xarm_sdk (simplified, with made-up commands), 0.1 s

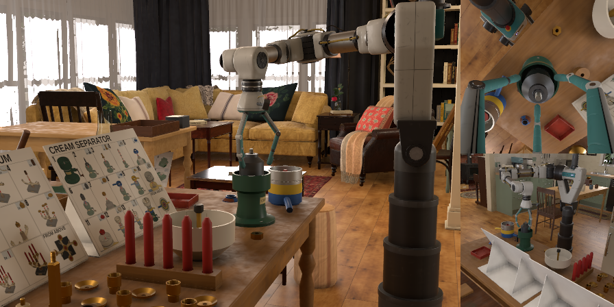R 449 -102 177, 0 0 -100, 98 21 0, 85, tips 0 -49 199, 42 24 200, -42 25 199. Base. Camera 63 1535 457, 26 -95 -15, -96 -26 -1
arm.set_servo_cartesian([449.5, -102.0, 177.4, 179.9, 0.2, 102.1])
arm.set_gripper_position(413)
arm.move_thumb(0.0, -48.8, 199.1)
arm.move_index(42.5, 24.3, 199.8)
arm.move_middle(-42.3, 24.8, 199.4)
base.move(0.0, 0.0, 0.0)

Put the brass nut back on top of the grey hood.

arm.set_servo_cartesian([448.9, -97.3, 229.3, 180.0, 0.1, 106.6])
arm.set_gripper_position(436)
arm.move_thumb(0.0, -50.8, 199.7)
arm.move_index(44.5, 25.5, 199.8)
arm.move_middle(-44.9, 25.8, 199.3)
